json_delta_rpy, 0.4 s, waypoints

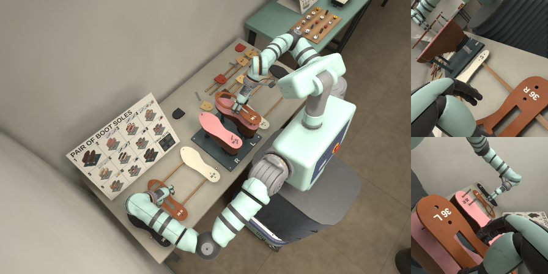R 361 15 216, 4 -1 -100, -2 100 -1, 51, tips 13 7 105, 19 69 105, 3 73 106. L 355 505 67, 0 -1 -100, -1 100 -1, 63, tips 13 -1 105, 18 -77 105, 3 -77 105. Base. Camera 32 600 1158, 32 -35 -88, -74 -67 -1

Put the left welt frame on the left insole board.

{"right": {"position": {"x": 0.0, "y": 0.7, "z": -2.7}, "rotation": {"roll": 0.0, "pitch": -0.2, "yaw": 0.1}, "grip": 0.45, "thumb": {"thumb_x": 0.7, "thumb_y": 16.8, "thumb_z": -1.4}, "index": {"index_x": -0.2, "index_y": -7.7, "index_z": -0.8}, "middle": {"middle_x": 0.0, "middle_y": -8.1, "middle_z": -0.8}}, "left": {"thumb": {"thumb_x": -0.2, "thumb_y": -0.6, "thumb_z": -0.2}, "middle": {"middle_x": 0.0, "middle_y": 0.3, "middle_z": 0.0}}, "base": {"forward": -0.1, "left": 0.0, "turn_left": 0.0}}
